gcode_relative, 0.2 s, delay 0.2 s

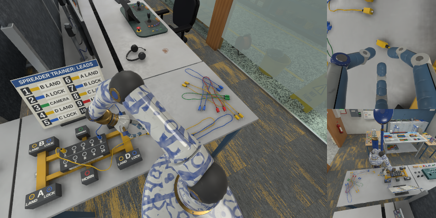R 408 171 862, -11 -70 -70, 10 70 -71, 24, tips 0 -20 147, 18 10 147, -17 10 146. Base. Camera 11 135 1584, 56 -13 -81, -23 -97 0

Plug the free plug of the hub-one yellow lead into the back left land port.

G4 P0
